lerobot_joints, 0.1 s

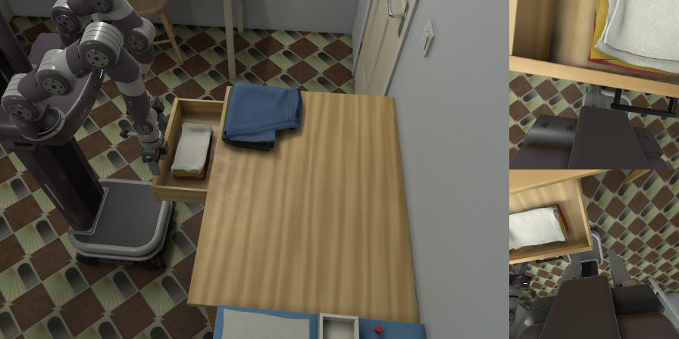R joints -4 53 -9 133 -2 3 5, 368 -170 947, -1 0 -100, 0 -100 0, 52. L joints -4 59 80 67 2 -52 2, 284 179 734, 43 -1 -90, 0 -100 0, 0. Torso joints 831. Base. Camera 777 -973 2140, -6 56 -83, 100 10 -1
{"right_j1.pos": -3.6, "right_j2.pos": 53.1, "right_j3.pos": -8.9, "right_j4.pos": 133.1, "right_j5.pos": -1.6, "right_j6.pos": 3.4, "right_j7.pos": 5.2, "right_grip.pos": 56, "left_j1.pos": -3.8, "left_j2.pos": 58.7, "left_j3.pos": 80.3, "left_j4.pos": 66.9, "left_j5.pos": 1.7, "left_j6.pos": -51.7, "left_j7.pos": 2.3, "left_grip.pos": 0, "t1.pos": 831.1, "forward.pos": 0.0, "left.pos": 0.0, "turn_left.pos": 0.0}

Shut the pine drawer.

{"right_j1.pos": -3.6, "right_j2.pos": 53.2, "right_j3.pos": -9.0, "right_j4.pos": 132.9, "right_j5.pos": -1.6, "right_j6.pos": 3.5, "right_j7.pos": 5.2, "right_grip.pos": 56, "left_j1.pos": -3.8, "left_j2.pos": 59.7, "left_j3.pos": 79.3, "left_j4.pos": 65.1, "left_j5.pos": 2.2, "left_j6.pos": -52.6, "left_j7.pos": 1.9, "left_grip.pos": 0, "t1.pos": 831.1, "forward.pos": 0.2, "left.pos": 0.0, "turn_left.pos": 0.0}
